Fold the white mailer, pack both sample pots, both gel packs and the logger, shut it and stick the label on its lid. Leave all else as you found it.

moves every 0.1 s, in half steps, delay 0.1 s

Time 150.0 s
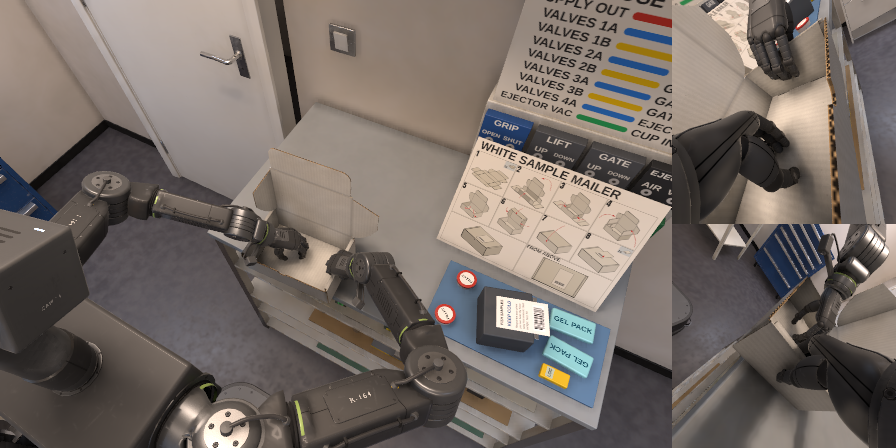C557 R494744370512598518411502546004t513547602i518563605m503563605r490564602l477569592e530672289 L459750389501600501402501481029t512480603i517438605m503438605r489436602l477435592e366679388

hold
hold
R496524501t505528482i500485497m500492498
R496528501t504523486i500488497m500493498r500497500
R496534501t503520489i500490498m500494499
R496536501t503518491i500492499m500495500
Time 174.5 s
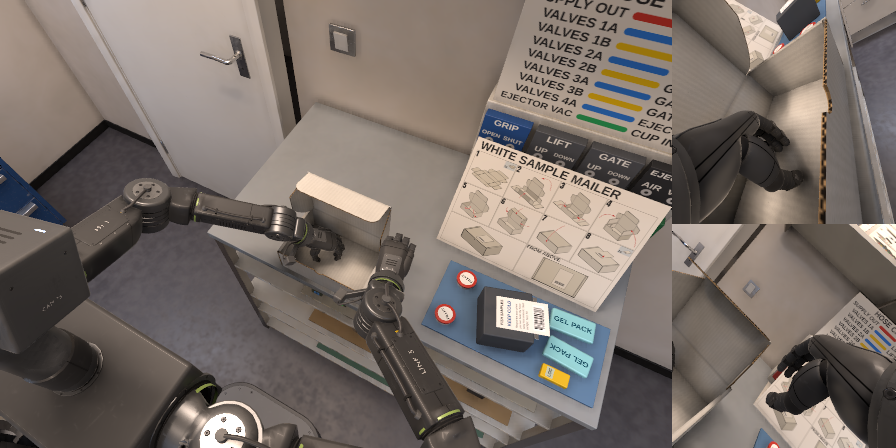C557 R523695357515588546524452584030t513518605i518560605m503561605r490561602l477563592e534657247 L483750388500600500401500484036t513484605i517436605m503436605r489436602l477435592e389681384

R535494485487496506500 Lt497502500
hold
hold
hold
R497500501500500500500 Lt497502500i501502500
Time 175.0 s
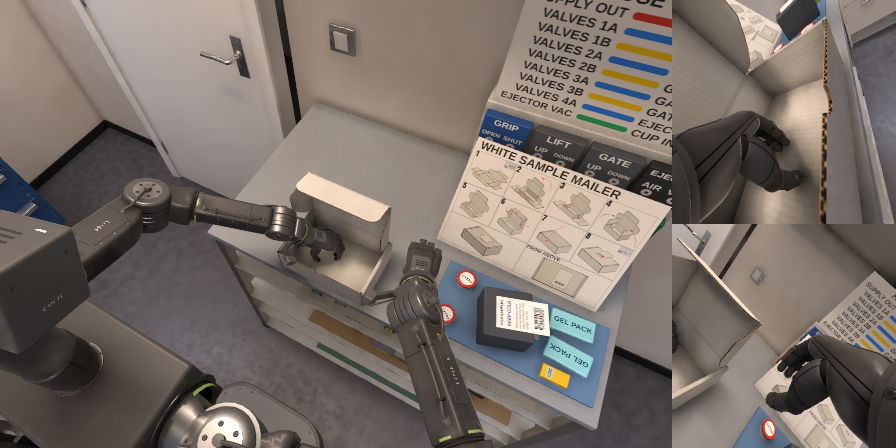C557 R532694353509593536523462590030t513518605i518560605m503561605r490561602l477563592e533655242 L483750388500600500401500484036t513485605i517437605m503436605r489436602l477435592e389681384

hold
L493518502500500500500
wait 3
L486496497t497507500i500496500m500495500r500495500l500495500
L482474491t496515499i500489500m500487500r500490500l500492500
L477446487t497517499i500487500m500486500r500490500l500492500
L475420480501502498500t500508500i500491500m500492500
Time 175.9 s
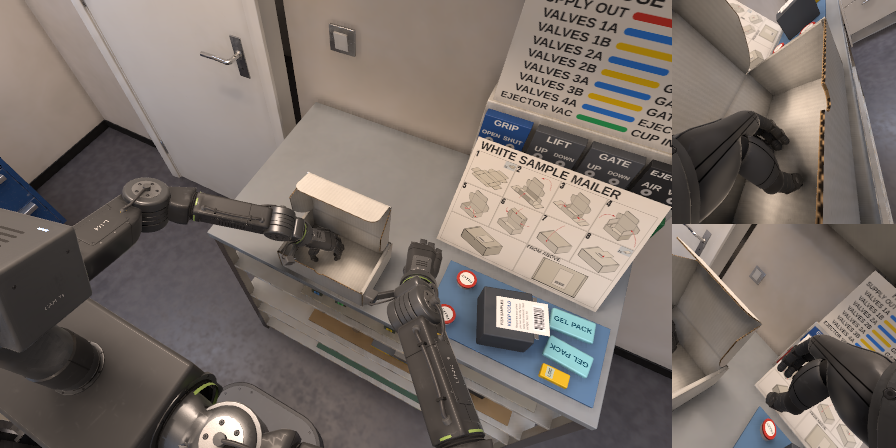C557 R532694353509593536523463590030t513518605i518560605m503561605r490561602l477563592e533655242 L482750387500600500401500484047t511491604i518432605m503431605r489431602l477430592e388681385

L471402474t502500501i500498500m500499500e463448525
L465394472t503496501m500502500l500498499
L451392478501500498500i500502500m500502500
L434398489499498496500
L410414508502496490500m500501500l500500501
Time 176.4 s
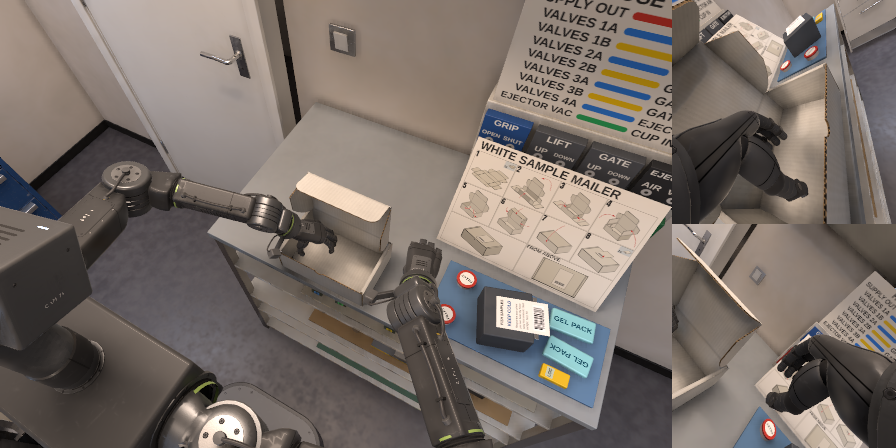C557 R532694353509593536523462590030t513518605i518560605m503561605r490561602l477563592e533655242 L477732383501600501401501485059t512497605i518425605m503424605r489425602l477424591e380672390

L389430523502494484500l500500501
L376446536503492480500
L370456542502492477500e344476484
L368464546503492480500e346474472
L369468550502494482500
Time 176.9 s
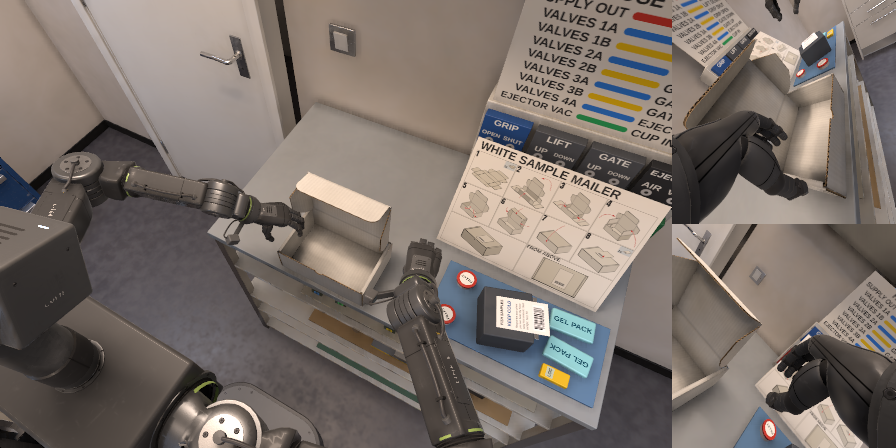C557 R532694353509593536523462590030t513518605i518560605m503561605r490561602l477563592e533655242 L457718388512599503403512481058t513496605i518425605m503425605r489425602l477424591e355667391

L370470553502496484500
L371474557501498485500
L372474558503500486500
L372476560503500486500
L372476560503500486500
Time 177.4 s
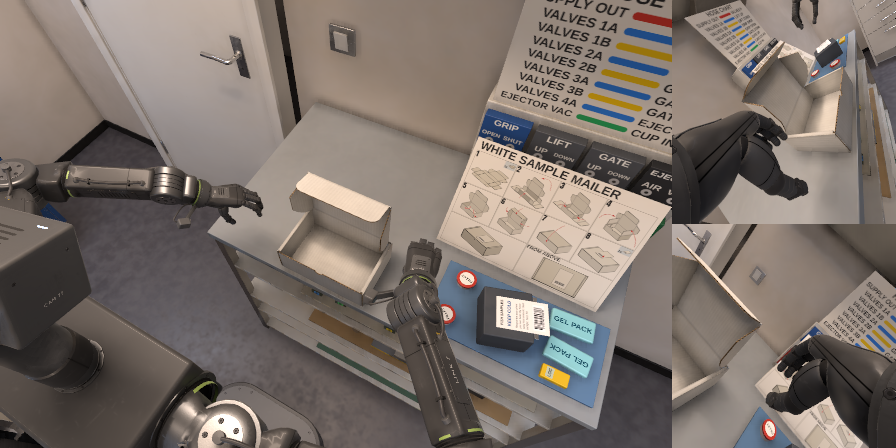C557 R532694353509593536523462590030t513518605i518560605m503561605r490561602l477563592e533655242 L432712398523597505405524479058t513496605i518425605m503425605r489425602l477424591e327661381

L372476560503500486500
L373476562503498486500
L373476562503498486500
L373476562503500486500
L374476560503500486500
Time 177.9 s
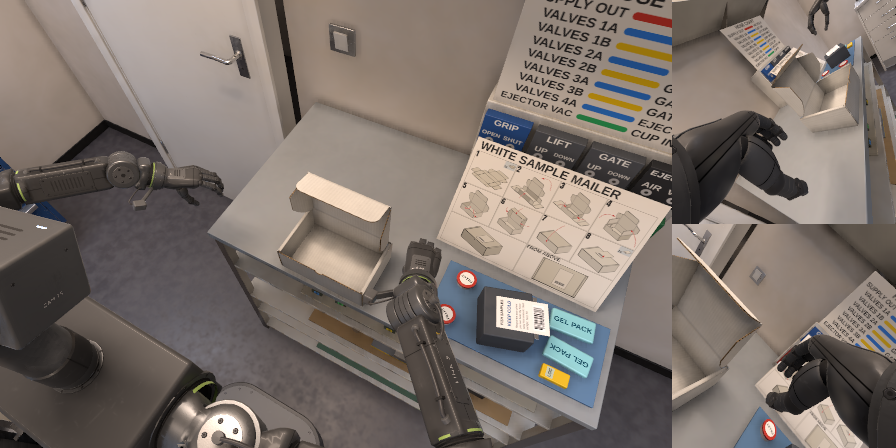C557 R532694353509593536523463590030t513518605i518560605m503561605r490561602l477563592e533655242 L408708410532594507408533479058t513496605i518425605m503425605r489425602l477424591e310658367

L374474560505500485500
L381476557505500487500
L413482541504500489500
L449488522
hold
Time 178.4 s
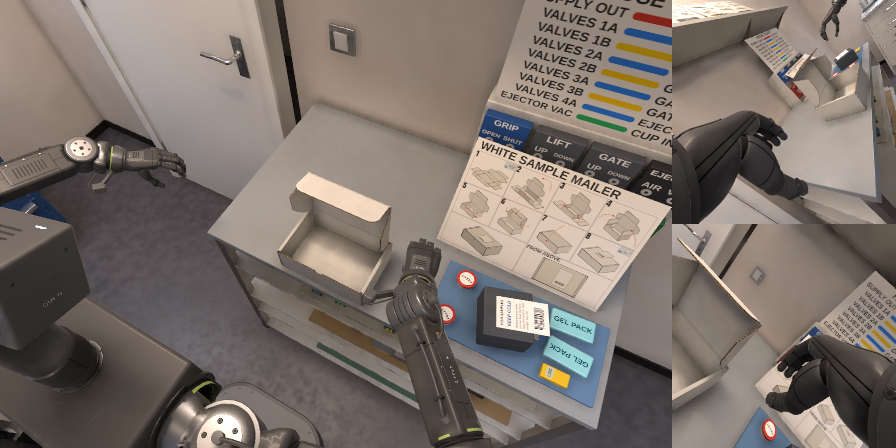C557 R532694353509593536523463590030t513518605i518560605m503561605r490561602l477563592e533655242 L385703422540591509411541480058t513496605i518425605m503425605r489425602l477424591e303655358

hold
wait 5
L499498497
hold
hold
B501497500
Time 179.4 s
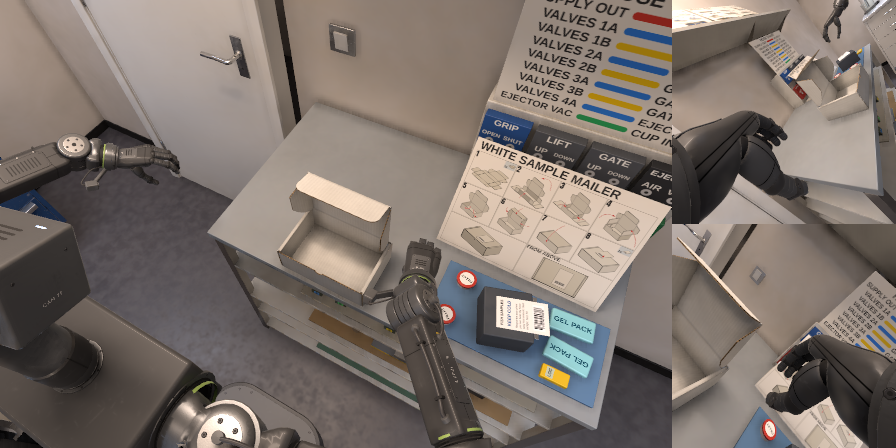C557 R532694353509593536523463590030t513518605i518560605m503561605r490561602l477563592e533655242 L382703423542590509412543480058t513496605i518425605m503425605r489425602l477424591e303655358

B502488501
B505475503
B507461505
B509451506
B511443506
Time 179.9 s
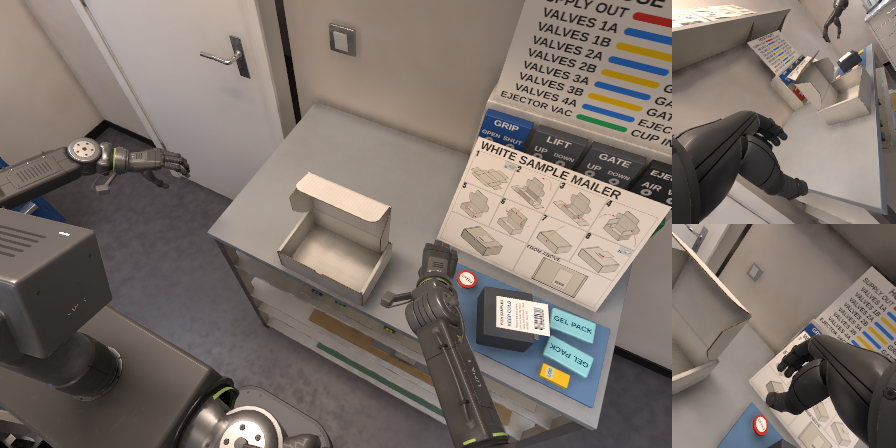C557 R542694351509593536522463590030t513518605i518560605m503561605r490561602l477563592e542655240 L392703420542590510412543479058t513496605i518425605m503425605r489425602l477424591e311655354

B512439507
B512438507
B511440507
B510445506
B509453505
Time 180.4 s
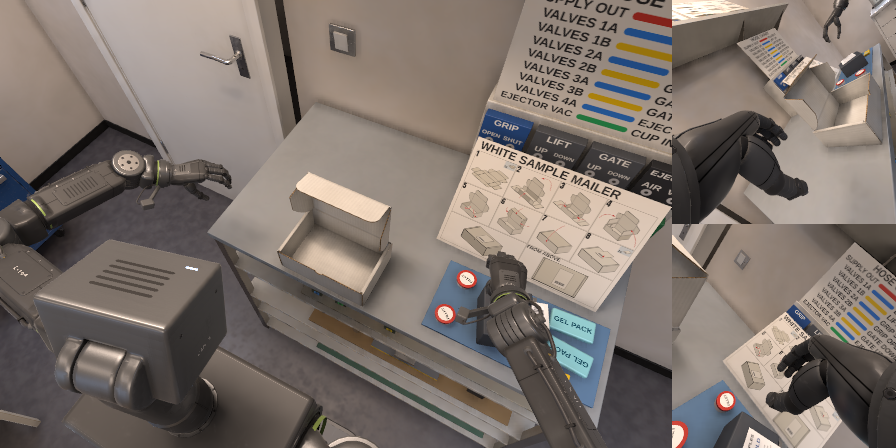C557 R572694345508593537520463591030t513518605i518560605m503561605r490561602l477563592e574655234 L420703409541590511412543477058t513496605i518425605m503425605r489425602l477424591e340655342

B507464504
B505477503
B502490501
hold
hold
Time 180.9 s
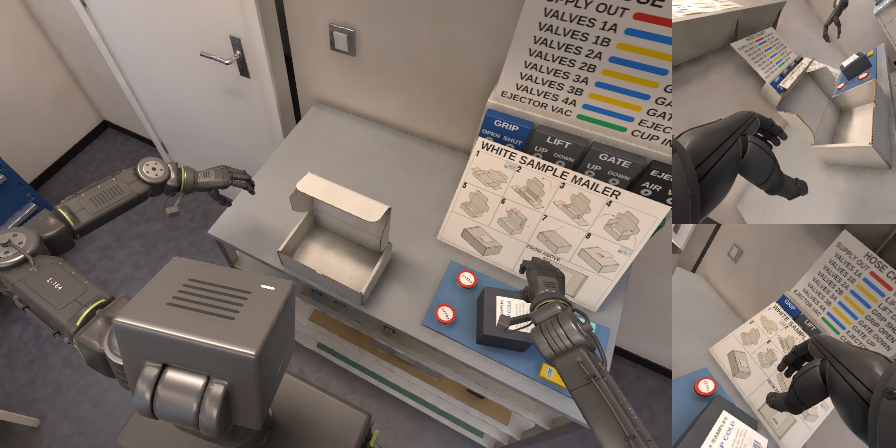C557 R585694342507593537519463591030t513518605i518560605m503561605r490561602l477563592e591655231 L432703405541591511413542476058t513496605i518425605m503425605r489425602l477424591e355655336

hold
hold
hold
hold
hold
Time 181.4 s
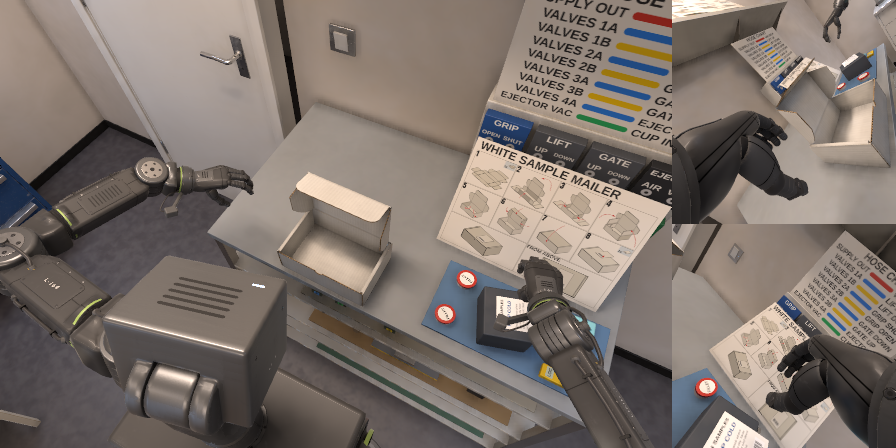C557 R585694342508593537519463591030t513518605i518560605m503561605r490561602l477563592e590655231 L432703405541590511413543476058t513496605i518425605m503425605r489425602l477424591e355655336

hold
R536522496490506503500t500495500i500506500m500505500r500506500l500505500
R572546494481512506500t500489500i500511500m500511500r500511500l500511500
R605566494473518509500t500484500i500515500m500515500r500514500l500514499
R616574491471520511500t500484500i500515500m500515500r500515500l500513497
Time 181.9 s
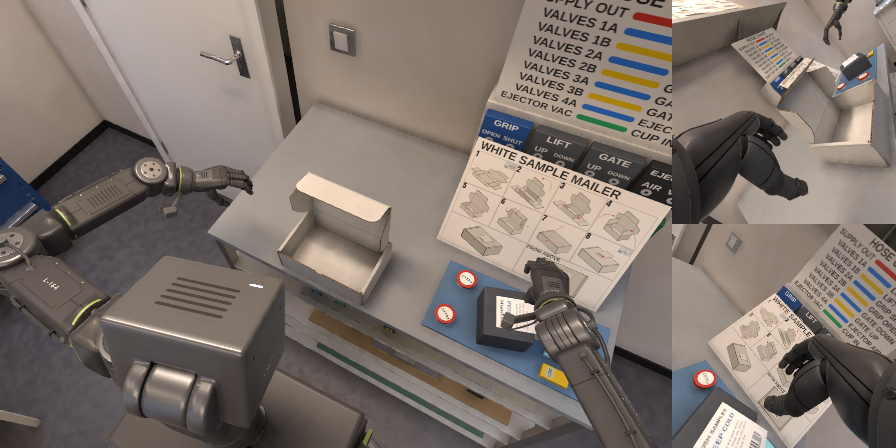C557 R590698342507595531523468592045t513511605i518569605m503568606r490569602l477572592e590655232 L431703405541590511413543476058t513496605i518425605m503425605r489425602l477424591e355655336

R619576490471520511500
R619576490469520510500
R619576490469520508500
R616576491471520509500
R608578495476516506500
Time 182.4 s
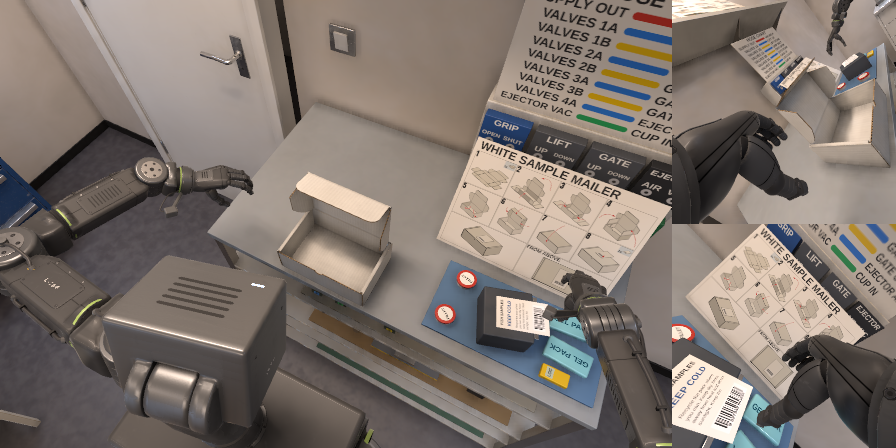C557 R614713340502599510537490592071t513497605i518581605m503581606r490581602l477579590e592657240 L431703405541590511413543476058t513496605i518425605m503425605r489425602l477424591e355655336

R596582499483512505500e502518571
R572588501489508500500
R549596501
R528600500
R511600498
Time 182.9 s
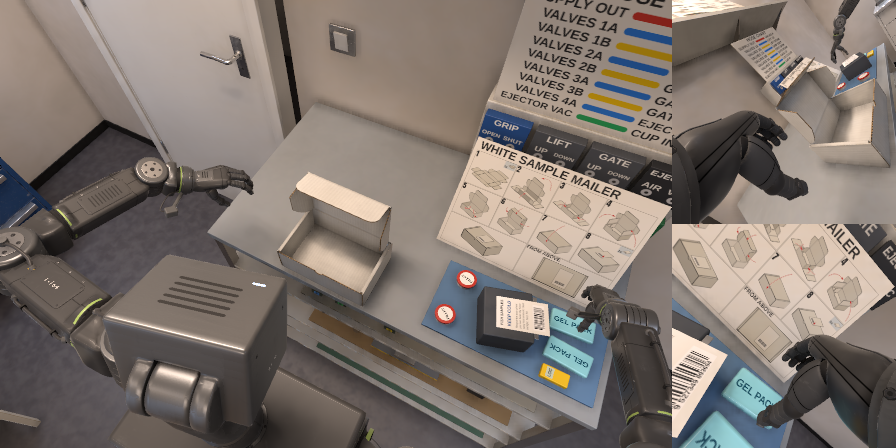C557 R629731340499600500543501590071t513497605i518581605m503581606r490581602l477579590e593661253 L431703405541590511413543476058t513496605i518425605m503425605r489425602l477424591e355655336

R503574499
hold
hold
R499504497
hold
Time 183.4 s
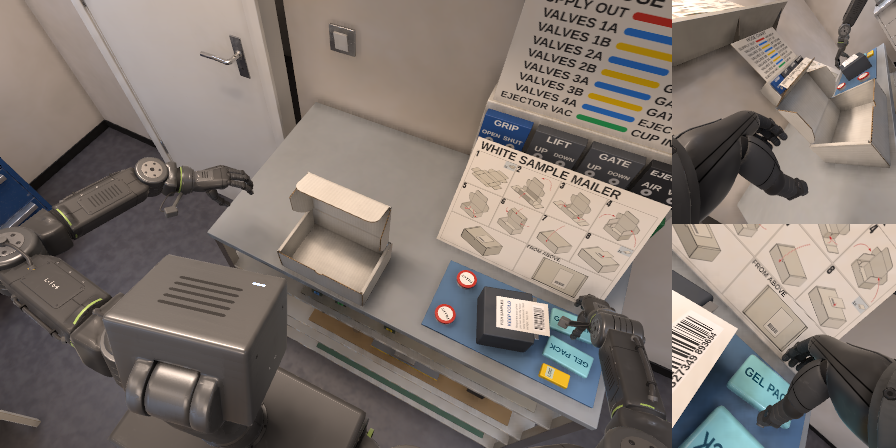C557 R630742340500600500543500590071t513497605i518581605m503581606r490581602l477579590e592666258 L431703405541590511413543476058t513496605i518425605m503425605r489425602l477424591e355655336

hold
hold
hold
R501498498
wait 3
R496510499500502500500
R494522500
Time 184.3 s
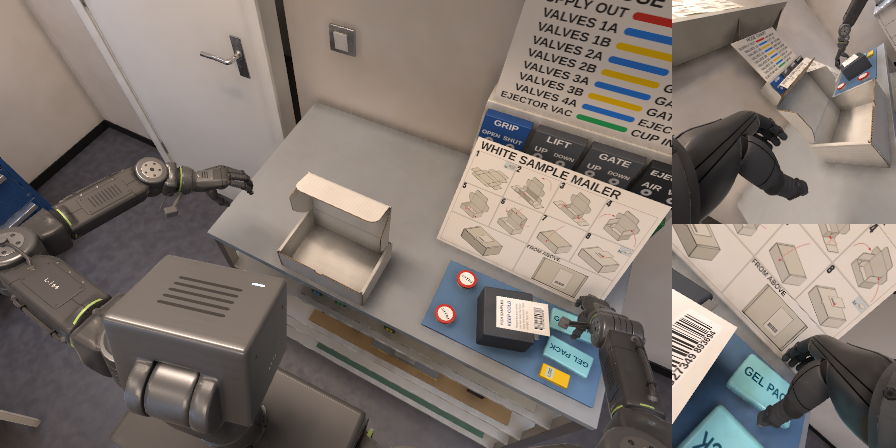C557 R631742340500600500543500590071t513497605i518581605m503581606r490581602l477579590e591667258 L431703405541590511413543476058t513496605i518425605m503425605r489425602l477424591e355655336

R494532500500504500500
R496532499
R499524497
hold
hold
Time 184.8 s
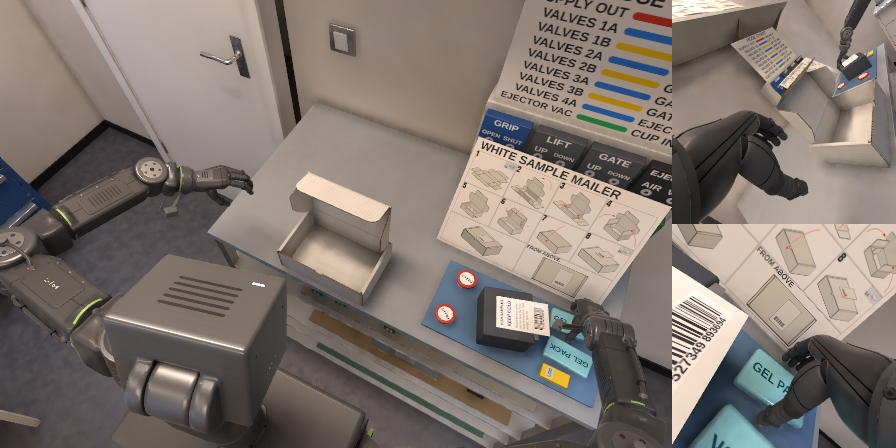C557 R630748340500600500545500589071t513497605i518581605m503581606r490581602l477579590e591669259 L431703405541590511413543476058t513496605i518425605m503425605r489425602l477424591e355655336

hold
hold
Rt500505500i500495500m500495500r500495500l500494502
Rt500511500i500489500m500489500r500490500l500488502
Rt500511500i500488500m500489500r500489500l499489501
Rt500510500i500489500m500489500r500489500l499498499
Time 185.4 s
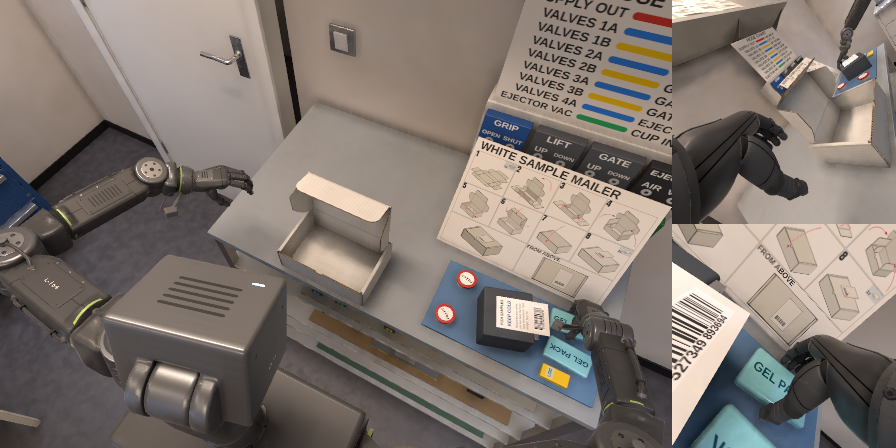C557 R630748340500600500545500589056t513504605i518573605m503573606r490574602l478569593e591669260 L431703405541590511413543476058t513496605i518425605m503425605r489425602l477424591e355655336

Rt500504500i500498500m500499500r500495500l500501499
Rt500515499i500495500m500498499r500499500
Rt501527496i499490499m500496498r500498499
Rt501528496i499488499m500494499
Rt501528495i500485498m500491499l500499500
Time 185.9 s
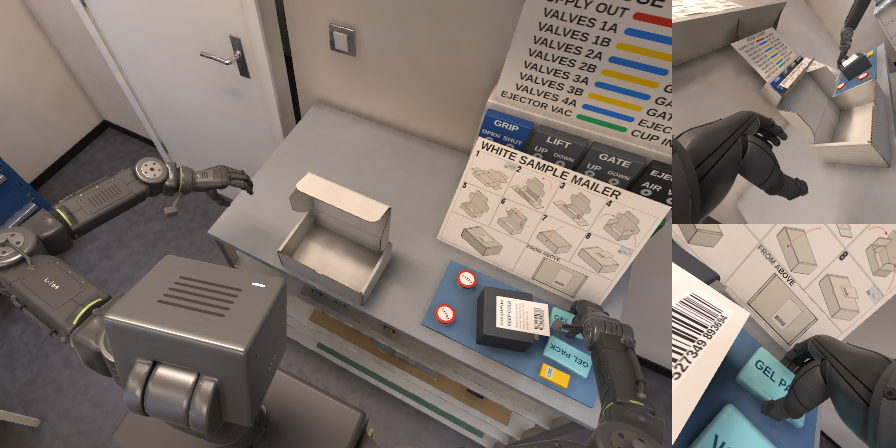C557 R630748340500600500545500589050t513508605i517570606m503571605r490571602l477568592e591669260 L431703405541590511413543476058t513496605i518425605m503425605r489425602l477424591e355655336

Ri500484498m500490499l500497500
hold
Rt500528494r500496500
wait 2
R498474499
R498446499
R498414499e509458476
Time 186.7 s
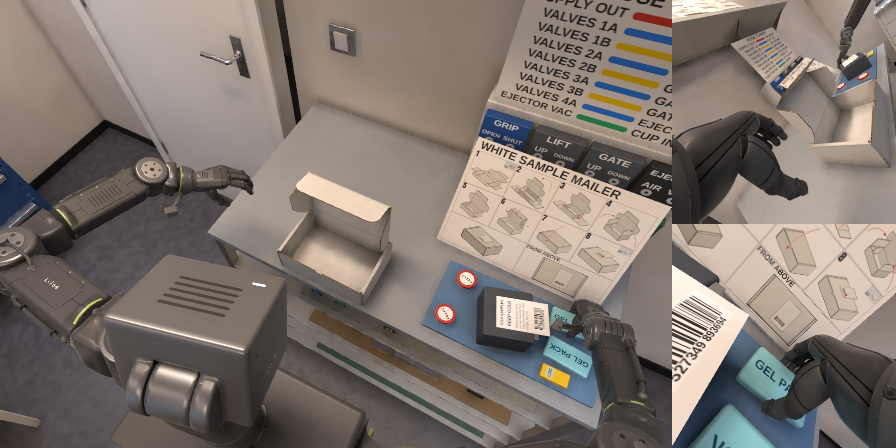C557 R630747340500600500545500589050t513508605i517570605m503570606r489570602l477565592e591669260 L431703405541590511413543476058t513496605i518425605m503425605r489425602l477424591e355655336

R496394499e509452469
R484384496e507450458
R464386493e505454451
R429408495e504464455
R396436500e501474458
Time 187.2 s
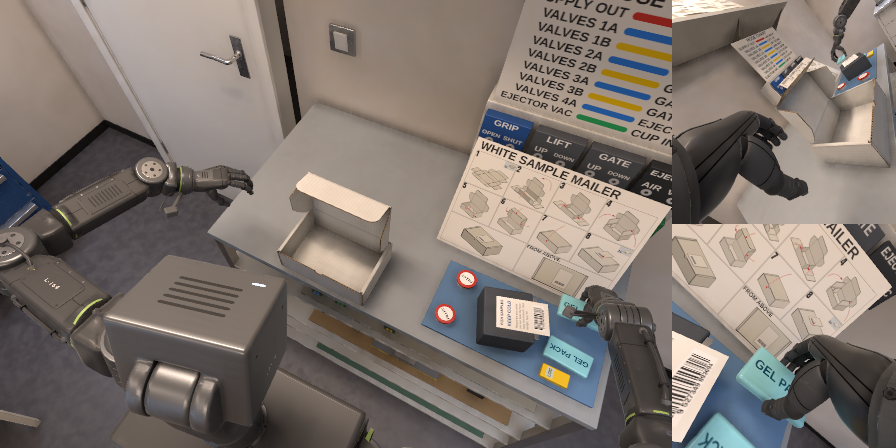C557 R627727340501600500545500589050t513508605i517570605m503570606r489570602l477565592e593660253 L431703405541590511413543476058t513496605i518425605m503425605r489425602l477424591e355655336

R370466506e500488477
R355484511t499528495m501491498r501496500e500496489
R352494514501498503500e500502506
R350500515e500504517
R350502515
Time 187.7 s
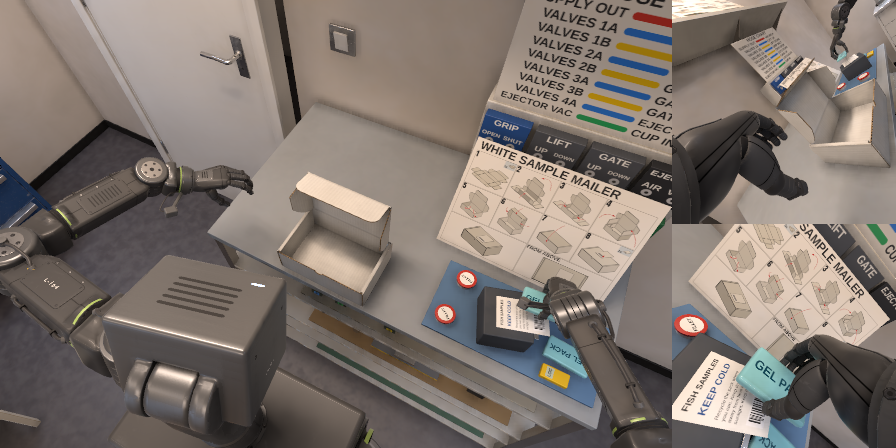C557 R602721342501600500545500589050t512508605i518570605m503570605r490571602l477565592e593657247 L431703405541590511413543476058t513496605i518425605m503425605r489425602l477424591e355655336

R350504513
R350502513
R350502513500498500500
R350502513e493512576
R352502514
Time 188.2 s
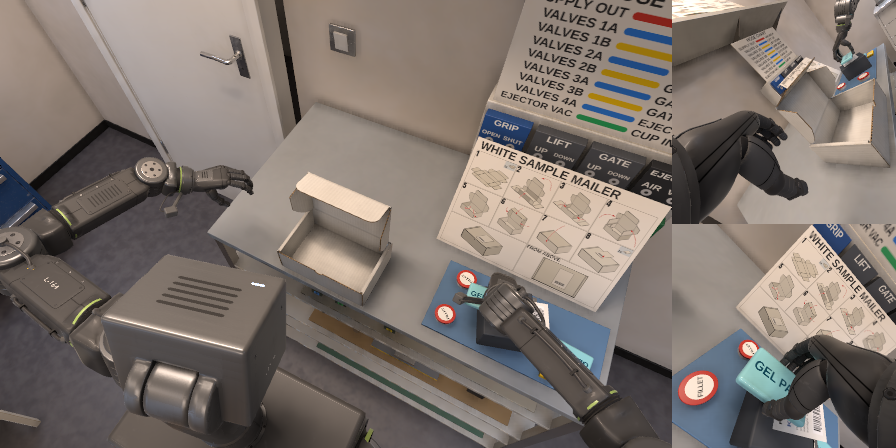C557 R572722345500600500544500590050t512508605i518570605m503570605r490571602l477565592e593660254 L431703405541590511413543476058t513496605i518425605m503425605r489425602l477424591e355655336

R352502514
R352500514e473516609
R352500514e464502621
R352500514e453478634
R352502514t502528494e439460644
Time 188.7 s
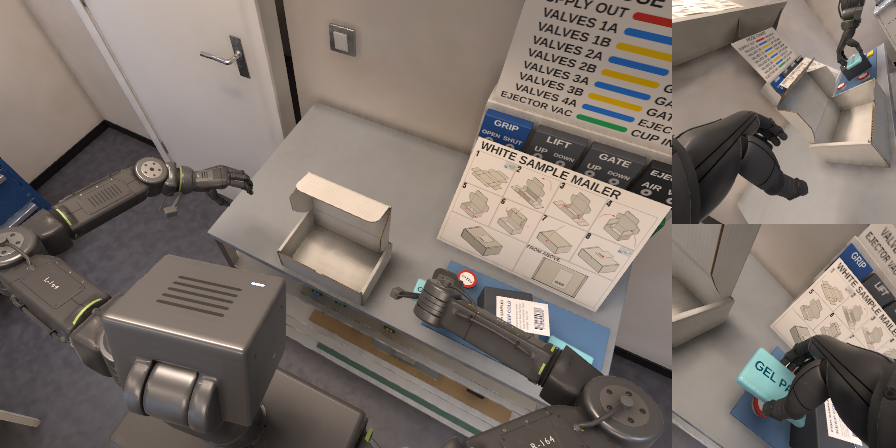C557 R543722348500600500544500590050t512508605i518570605m503570605r490571602l477565592e589662274 L431703405541590511413543476058t513496605i518425605m503425605r489425602l477424591e355655336

R352502514e422446648
R355502517500498500500e400436646
R360502523e383430640
R371506544e369432627
R386512567e365440608
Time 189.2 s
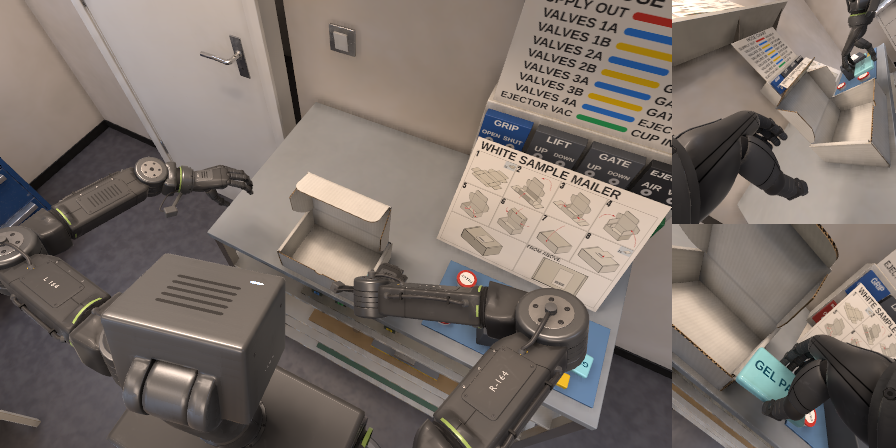C557 R514723353500600500543500590050t513508604i518570605m503570605r490571602l477565592e573653303 L431703405541590511413543476058t513496605i518425605m503425605r489425602l477424591e355655336

R408520590e373468586
R427528605e396504564
R456548608e427546543
R484568601
R503590573
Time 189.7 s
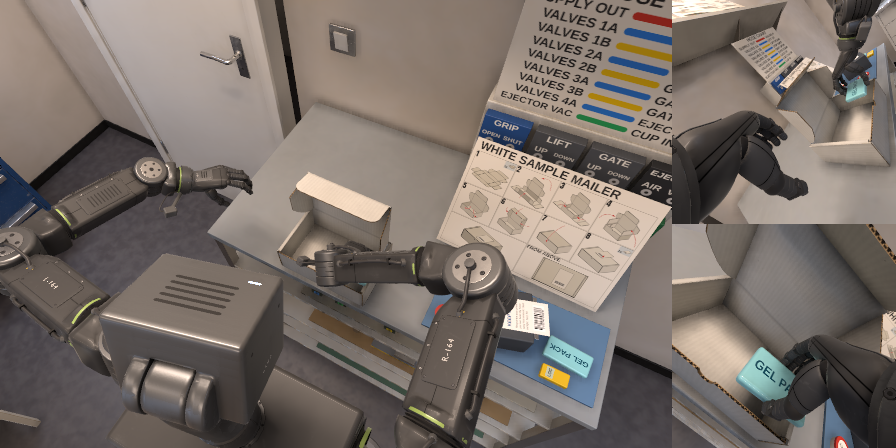C557 R498729371501600499544500590050t513508604i518570605m503570605r490571602l477565592e550648320 L431703405541590511413543476058t513496605i518425605m503425605r489425602l477424591e355655336

R509604546
R509596522e489592496
R507578509
R506550500
hold
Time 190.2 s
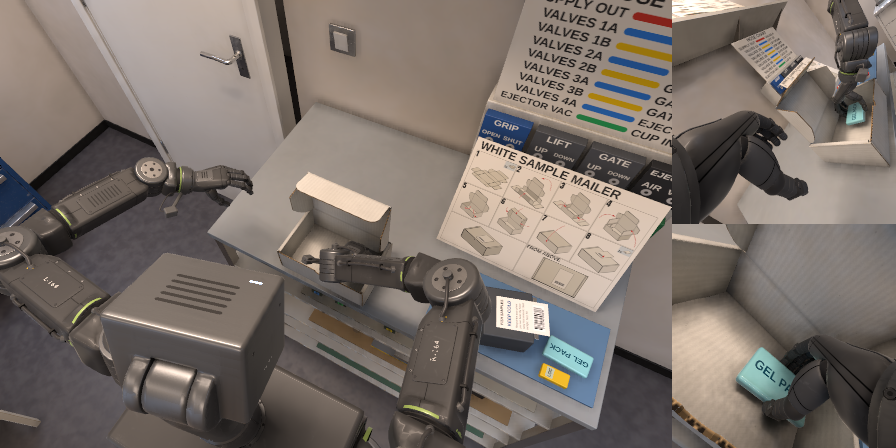C557 R499747380500600500543500590050t513508604i518570605m503570605r490571602l477565592e544664322 L431703405541590511413543476058t513496605i518425605m503425605r489425602l477424591e355655336

R503510497
hold
hold
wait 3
R503498497
R504498495
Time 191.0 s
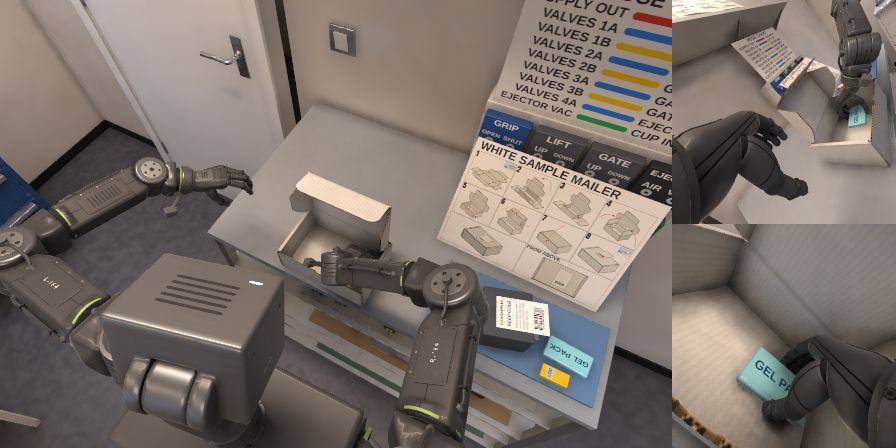C557 R499749380500600500543500590050t513508604i518570605m503570605r490571602l477565592e544668321 L431703405541590511413543476058t513496605i518425605m503425605r489425602l477424591e355655336

hold
R503498497
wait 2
Rt500514499i500492500m500495500r500498500
Rt500499500i500499500m500499500r500499500
Ri500501500m500501500r500501500l500501500
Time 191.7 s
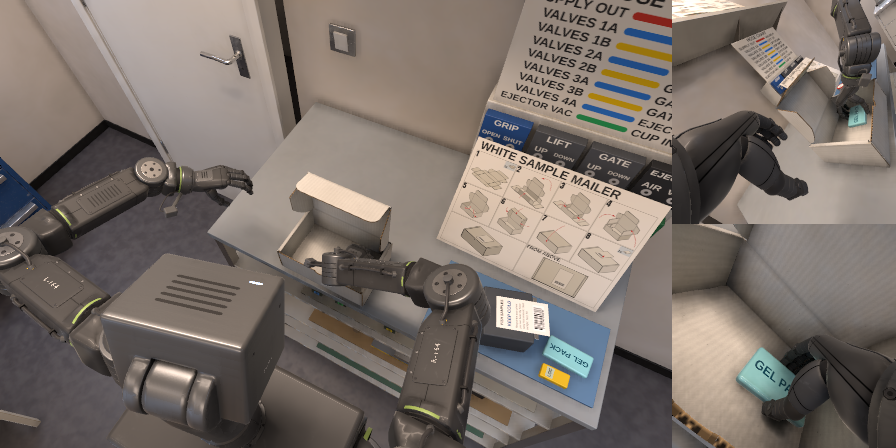C557 R500749380500600500543500590051t513507604i518570606m503571606r490571602l477565592e545668321 L431703405541590511413543476058t513496605i518425605m503425605r489425602l477424591e355655336

Rt500499500i500502500m500502500r500502500l500502500
Rt500499500i500503500m500503500r500503500l500503500
Rt500498500i500503500m500503500r500503500l500504500
Rt500493500i500508500m500508500r500508500l500512499
Rt500489500i500512500m500512500r500511500l500515496
Rt500489499i500512499m500512499r500513500l500513495
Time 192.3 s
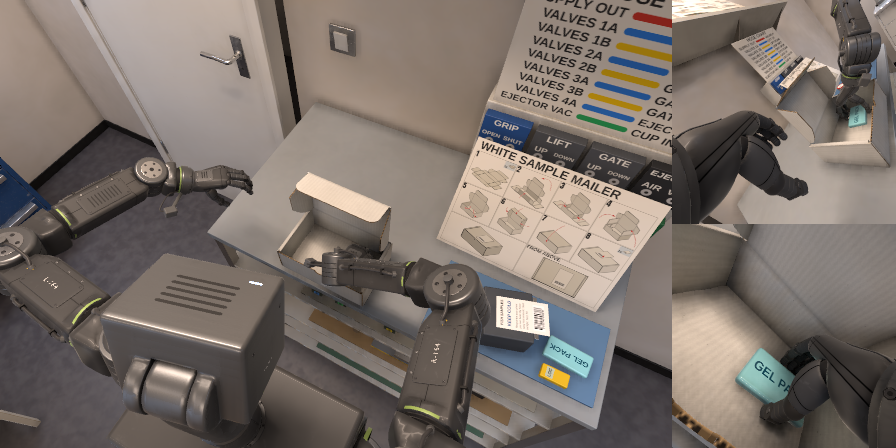C557 R500749380500600500543500590061t513502604i518576606m503576606r490576603l477573592e545667321 L431703405541590511413543476058t513496605i518425605m503425605r489425602l477424591e355655336

Ri500506499r500507500
Rm500503500
Rt500499500
Rl499502499
hold
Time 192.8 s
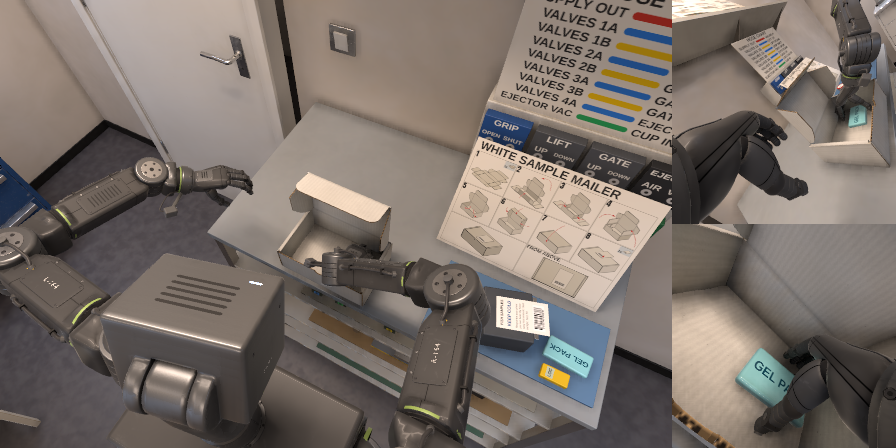C557 R500749380500600500543500590081t513491604i518587605m503588605r490587603l477585587e545667321 L431703405541590511413543476058t513496605i518425605m503425605r489425602l477424591e355655336

R499486496
R499462496
R498432489
R495404479e519438501
R494392457e527426495
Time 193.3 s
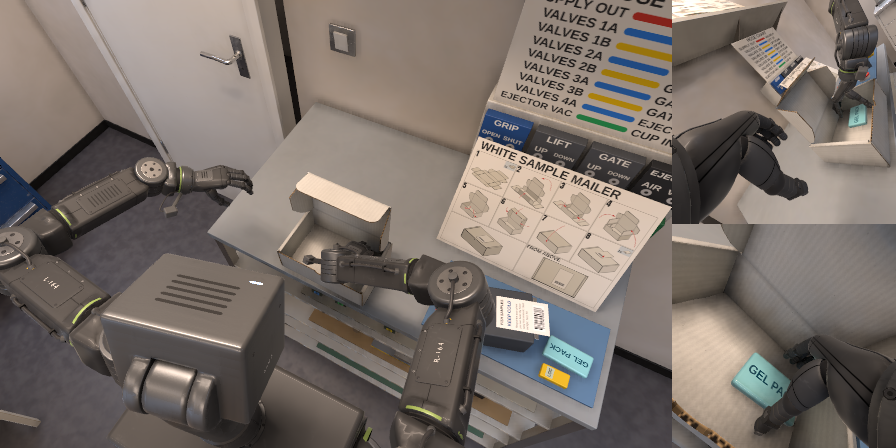C557 R499743379500600500543500590081t513491604i518587605m503587606r490587603l476586587e546665321 L431703405541590511413543476058t513496605i518425605m503425605r489425602l477424591e355655336

R496394428e532412488
R510414402e542410479
R536438385e557418466
R564460383e561414456
R587474389e558408447
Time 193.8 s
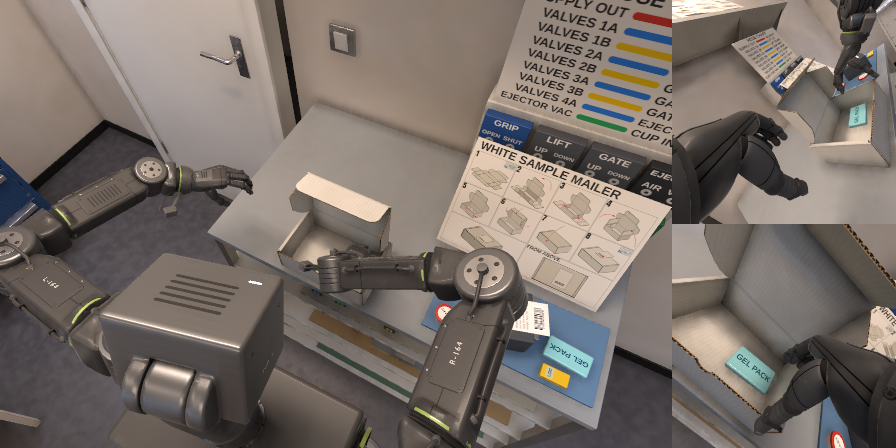C557 R501726364500600501543499590081t513491604i518587605m503587606r490587603l476586587e554649318 L431703405541590511413543476058t513496605i518425605m503425605r489425602l477424591e355655336

R607482405498504499500e566420435
R620488422
R628492436497506501500
R633496444497506501500
R636498449497506501500e595506379
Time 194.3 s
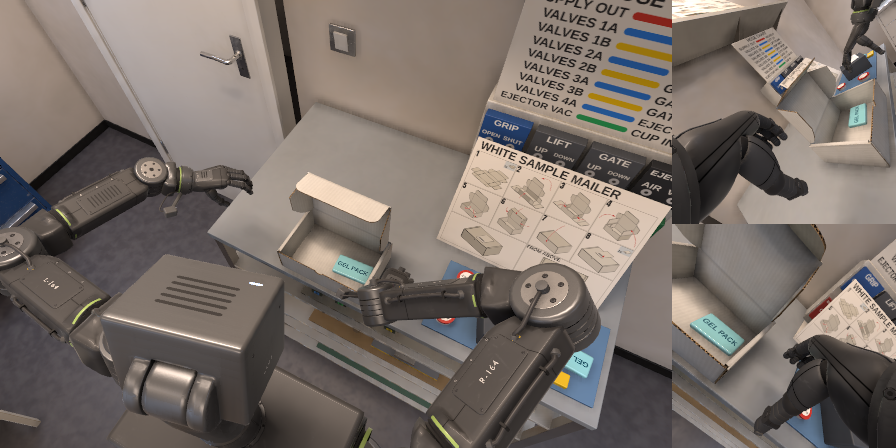C557 R523722348500600501545499589081t513491604i518587605m503587606r490587603l476586587e568636304 L431703405541590511413543476058t513496605i518425605m503425605r489425602l477424591e355655336

R635498451498506499500e598530361
R634496453498506499500e594552343
R635498451e578568333
R637498452501506498500e561574326
R637498452501506498500e540568333
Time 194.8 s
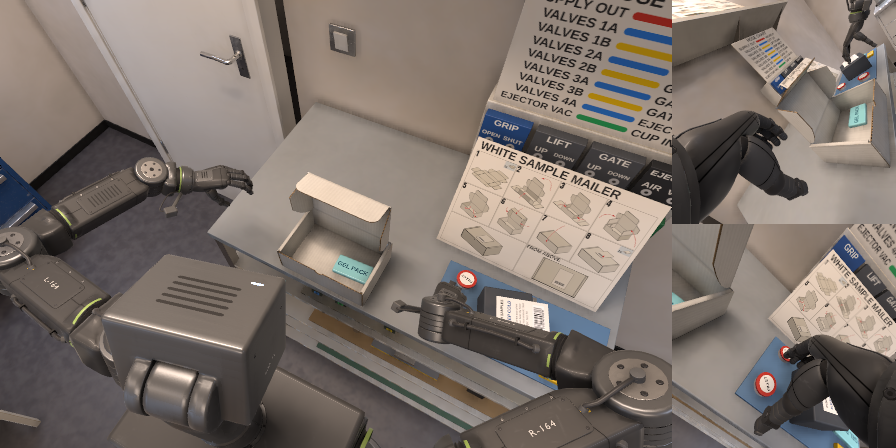C557 R549722339499600500548501588081t513491604i518587605m503587606r490587603l476586587e588642276 L431703405541590511413543476058t513496605i518425605m503425605r489425602l477424591e355655336

R639496451501506498500
R637496452501506498500
R637496452500506500500
R636496454501506498500
R636496454500506500500
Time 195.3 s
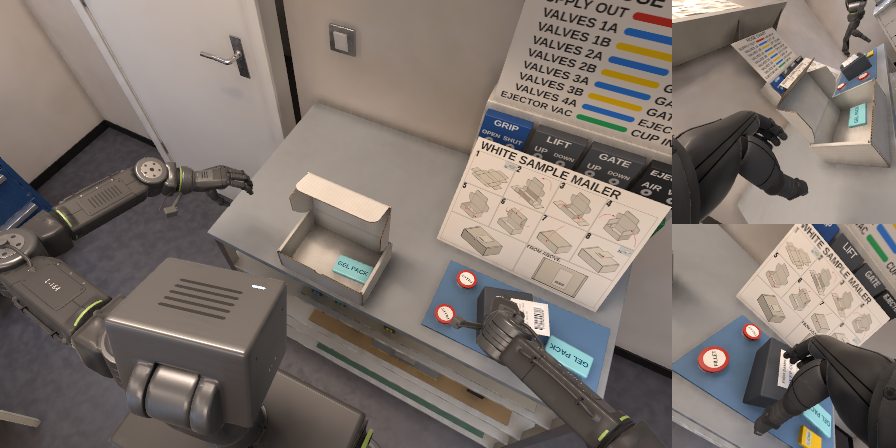C557 R576721330499600500551500586081t513491604i518587605m503587606r490587603l476586587e593651246 L431703405541590511413543476058t513496605i518425605m503425605r489425602l477424591e355656336

R636496454501506498500
R634496453501506498500
R634496453501506498500
R634498455501506498500
R634498455500506500500
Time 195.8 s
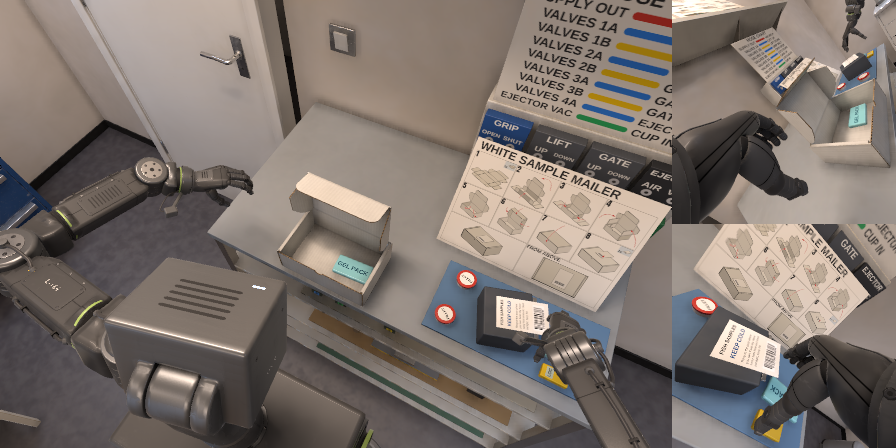C557 R603721321499600500554500584081t513491604i518587605m503587606r490587603l476586587e590655230 L431703405541590511413543476058t513496605i518425605m503425605r489425602l477424591e355656336

R627508461501506498500
R619526471
R596548482e510494536
R567572492e512498549
R537590497e512506554
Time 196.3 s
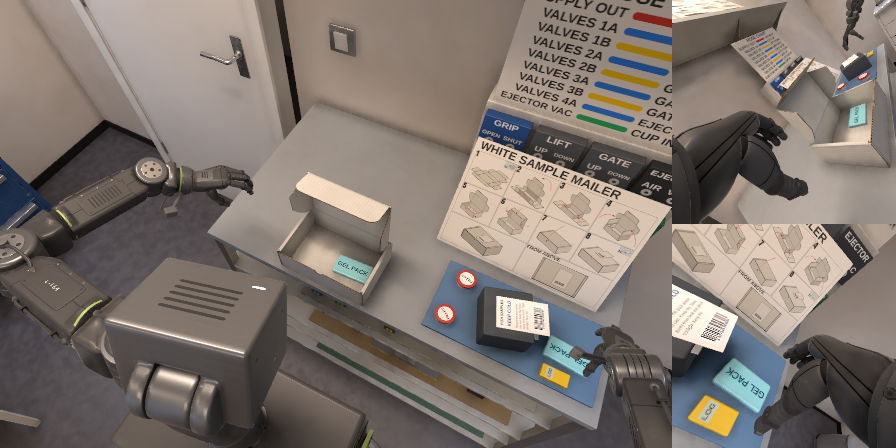C557 R626726316499600500557500582081t513491604i518587605m503587606r490587603l476586587e590656229 L431703405541590511413543476058t513496605i518425605m503425605r489425602l477424591e355656336

R517600500e511518553
R504586499
R498558499500500500500
hold
hold
